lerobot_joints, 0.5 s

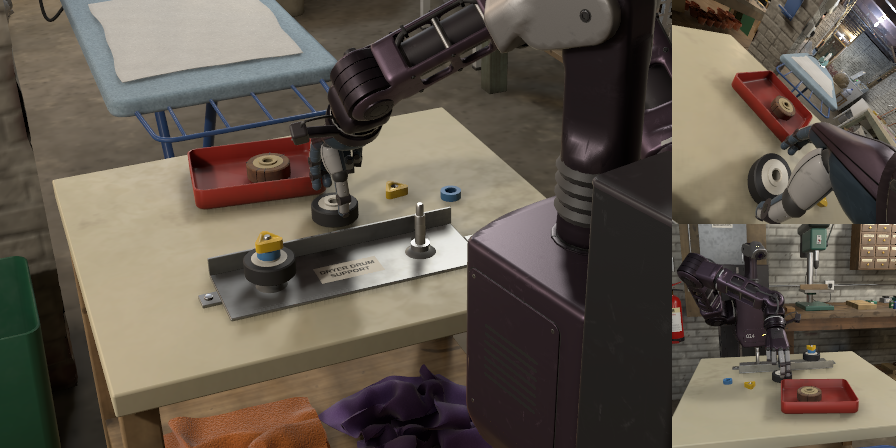R joints 127 19 -126 103 81 -62 96, 541 -38 34, 0 1 -100, 98 -20 0, 68, tips 13 0 104, 20 80 105, 6 81 105, -8 34 55, -18 33 50. Torso joints 493. Base. Camera -524 557 661, 76 -43 -48, -51 -86 -5
{"j1.pos": 127.1, "j2.pos": 19.1, "j3.pos": -126.0, "j4.pos": 103.2, "j5.pos": 80.9, "j6.pos": -61.7, "j7.pos": 96.2, "grip.pos": 84, "thumb_x.pos": 13.0, "thumb_y.pos": 0.1, "thumb_z.pos": 104.0, "index_x.pos": 20.0, "index_y.pos": 79.9, "index_z.pos": 105.3, "middle_x.pos": 5.6, "middle_y.pos": 80.8, "middle_z.pos": 104.8, "ring_x.pos": -8.0, "ring_y.pos": 34.1, "ring_z.pos": 55.2, "little_x.pos": -18.0, "little_y.pos": 33.0, "little_z.pos": 49.9, "t1.pos": 493.0, "forward.pos": 0.0, "left.pos": 0.0, "turn_left.pos": 0.0}

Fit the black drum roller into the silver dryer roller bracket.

{"j1.pos": 125.6, "j2.pos": 18.9, "j3.pos": -126.6, "j4.pos": 103.7, "j5.pos": 78.8, "j6.pos": -61.1, "j7.pos": 98.0, "grip.pos": 49, "thumb_x.pos": 12.9, "thumb_y.pos": 13.6, "thumb_z.pos": 104.3, "index_x.pos": 20.1, "index_y.pos": 69.8, "index_z.pos": 105.3, "middle_x.pos": 5.4, "middle_y.pos": 70.3, "middle_z.pos": 105.1, "ring_x.pos": -8.0, "ring_y.pos": 34.0, "ring_z.pos": 55.3, "little_x.pos": -17.9, "little_y.pos": 32.9, "little_z.pos": 49.7, "t1.pos": 493.1, "forward.pos": -0.1, "left.pos": 0.1, "turn_left.pos": 0.0}
